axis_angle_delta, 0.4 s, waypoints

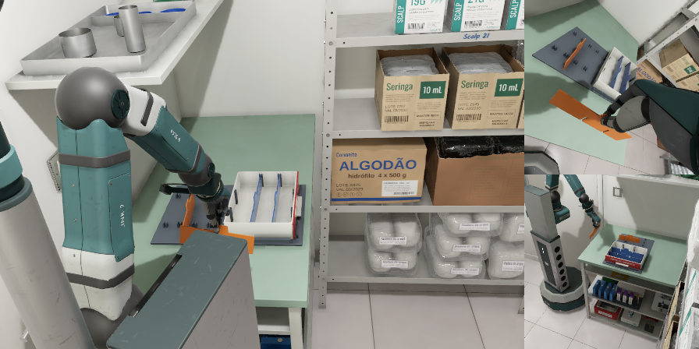R 96 -423 181, -1 14 -99, 5 -99 -14, 0, tips 17 40 124, 19 52 125, 6 45 63. Base. Camera -416 407 920, 35 -77 -53, -93 -37 -8

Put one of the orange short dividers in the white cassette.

position: 0.0 -1.1 0.1; rotation: -0.99 -0.15 -0.01 0.5; thumb: 0.3 1.2 -0.4; index: 0.1 -1.3 -0.6; middle: 0.0 0.0 0.1
base: 0.0 0.0 -0.1
